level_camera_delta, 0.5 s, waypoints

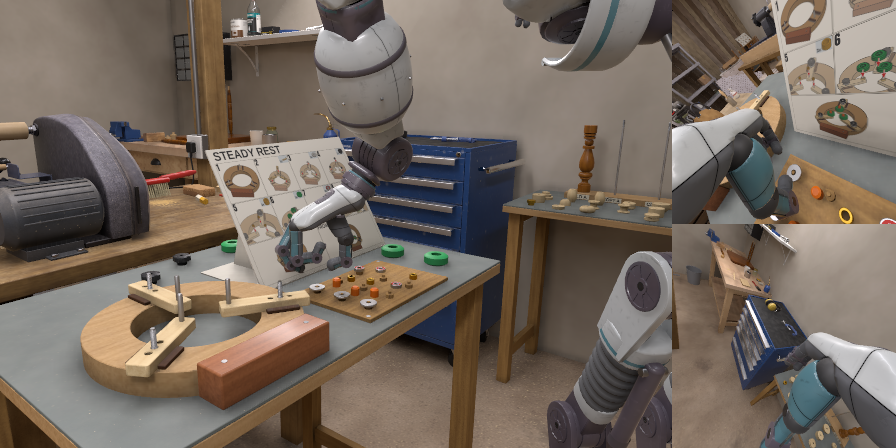R 532 -200 1516, 0 100 0, -5 0 100, 119, tips 21 -14 152, 30 130 154, 6 130 155. L -37 322 926, 0 100 -1, 97 1 23, 23, tips 24 -28 133, 25 -89 135, 9 -54 93. Base. Camera 373, 0 24 97, 100 0 0

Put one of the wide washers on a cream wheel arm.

R501500500 L500537502501500499499t500498500i500502500m500500500 B500500500
